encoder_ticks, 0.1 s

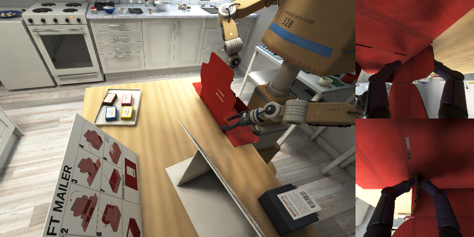R joints 70 7 -114 87 -60 -41 82, 391 -113 863, 38 -2 -92, 7 100 0, 0, tips 0 -5 144, 0 8 145. L joints 33 40 -61 89 -35 -15 -43, 426 155 881, 37 -56 -74, 83 56 0, 60, tips 0 39 146, 0 -37 146. Torso joints 639. Base. Camera 859 628 1465, -25 -67 -70, -96 28 6
2846,2128,756,3042,1369,1580,2981,0,0,-5,144,0,8,145,2423,2505,1359,3062,1653,1876,1554,60,0,39,146,0,-37,146,639,0,0,2048

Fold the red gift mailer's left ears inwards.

2843,2127,752,3032,1377,1585,2972,1,0,9,137,0,-15,133,2367,2515,1368,3156,1690,1763,1629,60,0,39,146,0,-38,147,639,0,0,2048
